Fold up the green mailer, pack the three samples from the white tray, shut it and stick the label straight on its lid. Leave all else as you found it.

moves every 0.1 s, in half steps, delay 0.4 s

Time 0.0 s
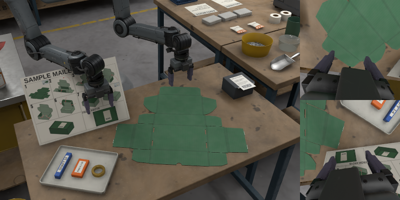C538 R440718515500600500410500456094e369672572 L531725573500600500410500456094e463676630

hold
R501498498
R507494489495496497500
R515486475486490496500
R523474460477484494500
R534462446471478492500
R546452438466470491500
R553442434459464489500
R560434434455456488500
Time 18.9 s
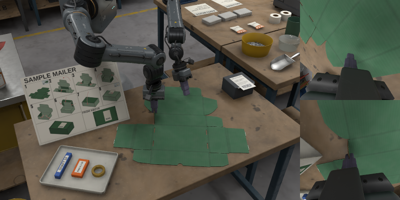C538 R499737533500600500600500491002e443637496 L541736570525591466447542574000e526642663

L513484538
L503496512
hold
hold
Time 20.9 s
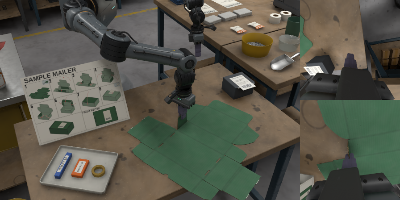C538 R532737522500600501571501429002e467640508 L560720630507599492503508600000e531619699

R536500537499536498500
R533500540500534500500e531498535
R532500543500534500500e536492537
R534500544500536500500e530502539
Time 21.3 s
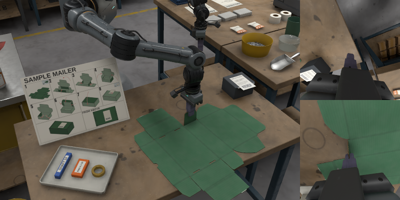C538 R540738527500600500552500414002e473641513 L564719640505600499517500599000e530617700

R531500547500536500500e530508539
R529500550500536500500e529502541
R527500550500534500500e527498542
R527500550500534500500e528502544
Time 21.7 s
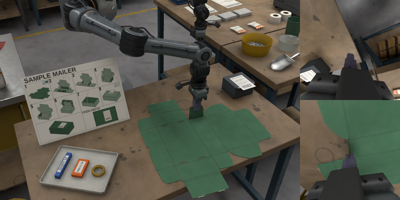C538 R548738536500600500526500403002e481642521 L564719640505600499517500599000e530617700

R528500552502536499500e528506544
R526500553502536499500e524496545
R524500551500534500500
R522498552500534500500
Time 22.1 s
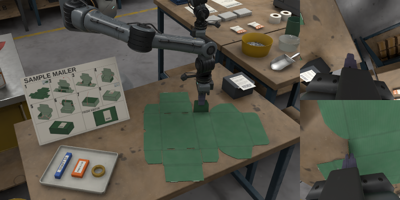C538 R555738548500600500495500400002e490643533 L564719640505600499517500599000e530617700

R518500545500530500500
R513500536500524500500
R508500519500514500500
hold
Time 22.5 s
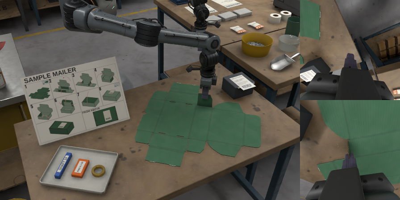C538 R560737558500600500470500404002e494643541 L564719640505600499517500599000e530617700

R500500500
hold
R500500500500500500528
hold
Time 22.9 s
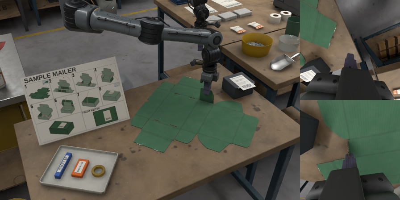C538 R563738566500600500453500412002e497645548 L564719640505600499517500599000e530617700

hold
hold
hold
hold
R501494502
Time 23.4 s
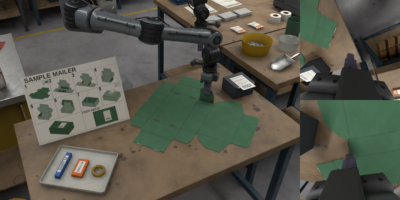C538 R563738566500600500453500412003e497645548 L564719640505600499517500599000e530617700

R504466507
R508440506499498498500e505452494
R505446475499492498500e498450480
R501468439499484498500 L502500499
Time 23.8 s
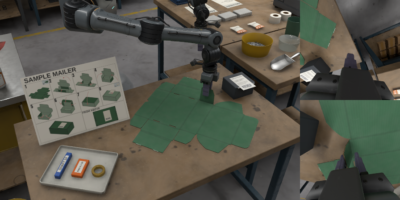C538 R563737566500600500453500412030e497645548 L564719640505600499517500599000e530617700

R496488416499480498500 L517508495
R495498407499480498478 L537518491
R497500405499478496500 L555522490
R497500407499478496470 L566526489
